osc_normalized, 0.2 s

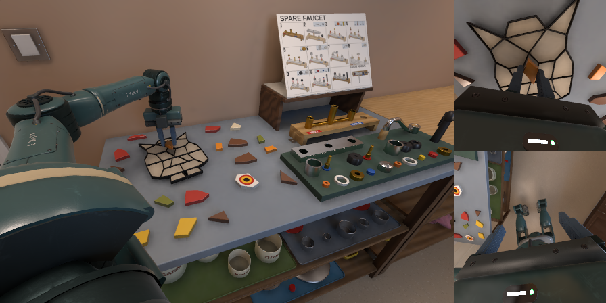R 349 -46 352, 0 0 -100, 0 -100 0, 110. L 386 643 51, 1 -1 -100, 78 -63 1, 27. Base. Head 45 34. Camera 92 62 435, 58 58 -57, 71 -71 0

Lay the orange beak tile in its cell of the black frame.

[0.000, 0.000, 0.000, 0.000, 0.000, 0.000, -1.00, 0.001, -0.006, -0.058, 0.000, 0.000, 0.000, 0.59, 0.000, 0.000, 0.000, 0.000, 0.000]
